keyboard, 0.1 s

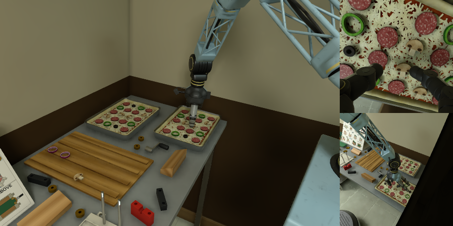R 152 564 1037, 0 100 3, 13 -3 99, 43, tips 0 -34 176, 30 123 158, 0 32 178, -30 123 159. Camera 1515, 4 46 89, 100 -8 0

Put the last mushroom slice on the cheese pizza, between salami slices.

> a17 r3 s16 e1 z2
